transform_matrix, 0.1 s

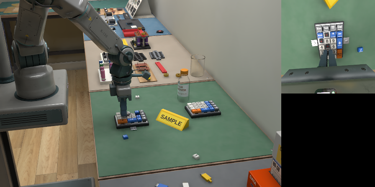R 375 -153 39, 0 0 -100, 1 -100 0, 4. Base. Camera 249 -1245 652, 15 88 -44, 98 -18 -2
matrix: 1.000 0.007 -0.001 0.375 0.007 -1.000 0.000 -0.153 -0.001 0.000 -1.000 0.039; gripper: 0.004
base: 0.000 0.000 0.000

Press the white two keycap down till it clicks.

matrix: 1.000 0.005 -0.001 0.374 0.005 -1.000 0.004 -0.158 -0.001 -0.004 -1.000 0.050; gripper: 0.007
